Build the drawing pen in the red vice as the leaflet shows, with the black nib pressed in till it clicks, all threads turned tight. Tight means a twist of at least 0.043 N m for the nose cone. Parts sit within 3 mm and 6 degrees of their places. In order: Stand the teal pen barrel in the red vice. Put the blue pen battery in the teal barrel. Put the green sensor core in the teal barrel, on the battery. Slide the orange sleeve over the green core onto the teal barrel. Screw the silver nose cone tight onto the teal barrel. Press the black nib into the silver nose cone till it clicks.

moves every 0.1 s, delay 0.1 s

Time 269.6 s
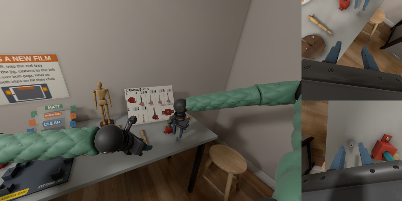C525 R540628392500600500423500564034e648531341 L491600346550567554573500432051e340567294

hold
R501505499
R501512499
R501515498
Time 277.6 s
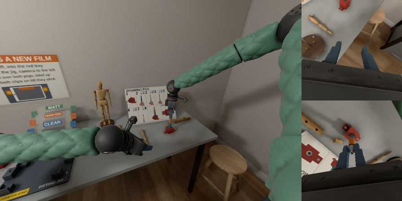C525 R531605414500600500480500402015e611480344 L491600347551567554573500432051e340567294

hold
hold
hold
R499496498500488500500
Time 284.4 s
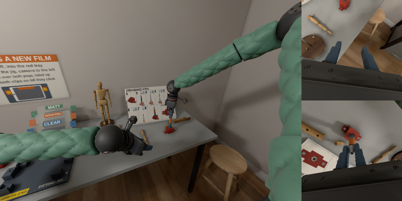C525 R531606414500600500465500406015e609479343 L491600346550567554573500432051e340567294

R500498498501500499509
R500498499500500500500
hold
R500499499500488500500
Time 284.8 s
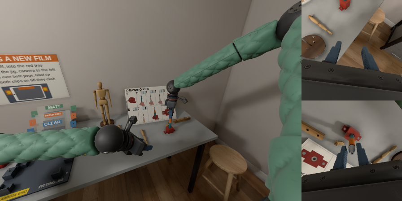C525 R531606414500600500465500406024e609478343 L491600346550567554573500432051e340567294

R499498498500465500500
R500498498500450500500
R501499499500446500500
R500499499500444500500
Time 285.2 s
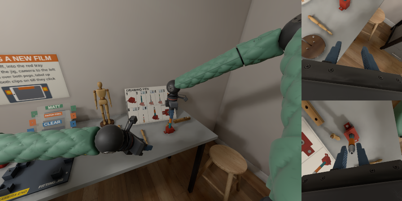C525 R531606414500600500529500404024e618488345 L491600346550567554573500432051e340567294

R499498499501445500500
R499498498500445500500
R499498498500444500500
R500498499500445500500
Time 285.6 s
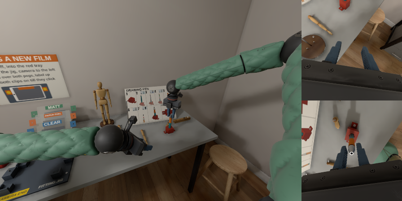C525 R531606414500600500594500466024e625498346 L491600346550567554573500432051e340567293

R500498499500445500500
R500498499500444500500
R499498498500445500500
R499498498500445500500
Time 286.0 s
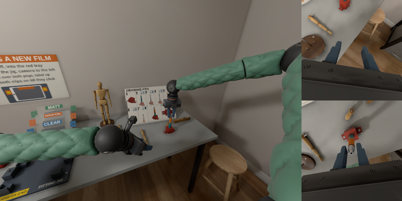C525 R531606414500600500593500537024e629505347 L491600346550567554573500432051e340567293

R500498498500444500500
R500498499500445500500
R500498499501445500500
R499498499501444500500
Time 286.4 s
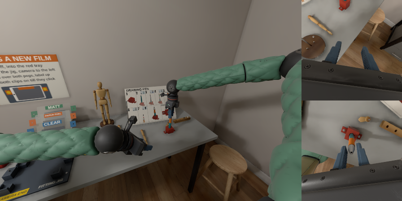C525 R531605414500600500534500594024e632510348 L491600346550567554573500432051e340567293

R499499498500445500500
R500498498500444500500e499513507
R500498499500445500500
R500499499500445500500
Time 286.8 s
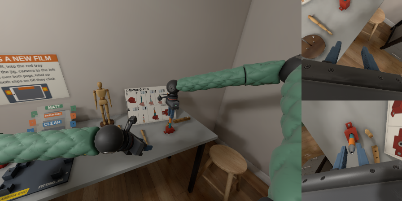C525 R531606414500600500454500589024e634515348 L491600346550567554573500432051e340567293

R500498499501444500500
R500498498501444500500e499509505
R499498498500445500500
R499498499500457500500
